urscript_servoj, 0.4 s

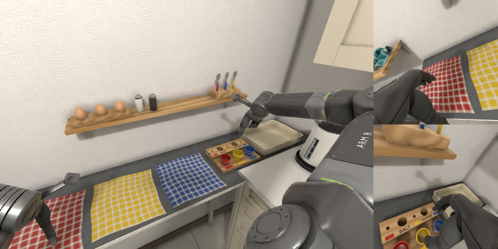R joints 36 114 -60 88 79 -40 75, 299 -747 187, 26 7 -96, 27 -96 0, 58, tips 15 10 124, 23 83 125, 6 83 125, -10 41 66, -21 39 59. L joints 53 4 -49 95 15 -102 51, 512 -16 135, 0 0 -100, -100 0 0, 96, tips 15 12 123, 21 -106 124, 4 -106 125, -13 -107 122, -28 -104 102. Torso joints 388. Base. Head -49 30. Camera 50 -72 603, 57 -65 -50, -75 -66 0
servoj([0.6298, 1.9847, -1.0423, 1.5426, 1.3761, -0.6903, 1.3172]) # right
rq_move(101) # right
set_thumb([0.015, 0.010, 0.124]) # right
set_index([0.023, 0.083, 0.125]) # right
set_middle([0.006, 0.083, 0.125]) # right
set_ring([-0.010, 0.041, 0.066]) # right
set_little([-0.021, 0.039, 0.059]) # right
servoj([0.9203, 0.0662, -0.8539, 1.6549, 0.2547, -1.7836, 0.8839]) # left
rq_move(0) # left
set_thumb([0.015, 0.012, 0.123]) # left
set_index([0.021, -0.106, 0.124]) # left
set_middle([0.004, -0.106, 0.125]) # left
set_ring([-0.013, -0.107, 0.122]) # left
set_little([-0.028, -0.104, 0.102]) # left
set_torso([0.388])
set_base([0.000, 0.000, 0.0000])
set_head([-0.8508, 0.5193])

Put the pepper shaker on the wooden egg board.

servoj([0.6090, 2.0209, -0.7799, 1.7006, 1.3570, -0.9389, 1.4170]) # right
set_ring([-0.010, 0.040, 0.065]) # right
set_little([-0.021, 0.039, 0.060]) # right
